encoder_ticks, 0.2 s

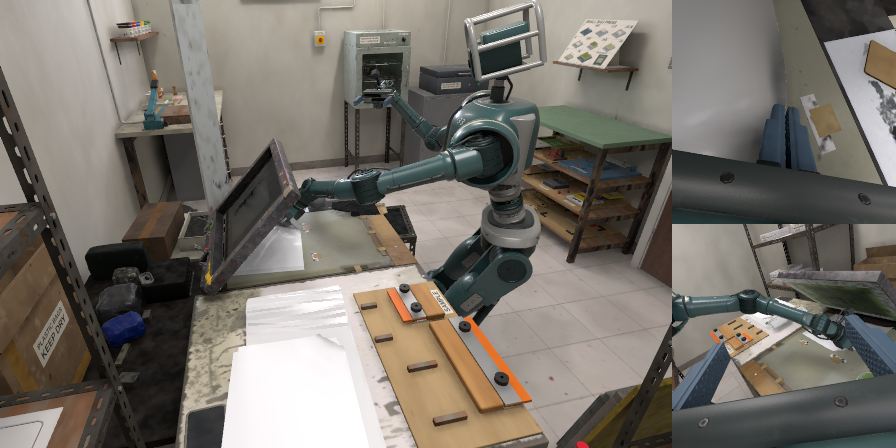R joints 43 41 -1 92 -55 88 -43, 466 -229 376, 7 100 -7, 100 -8 -5, 110. L joints 73 19 -97 56 -139 41 66, 717 149 16, 71 0 -70, 3 -100 3, 2. Torso joints 373. Base. Camera 88 1324 701, 28 -84 -47, -95 -31 -2
2542,2515,2036,3091,1426,3049,1560,110,2884,2264,945,2683,467,2519,2804,2,373,0,0,2048

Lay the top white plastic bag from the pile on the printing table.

2544,2515,2034,3088,1425,3049,1560,110,2879,2259,943,2673,473,2516,2798,4,373,0,0,2048
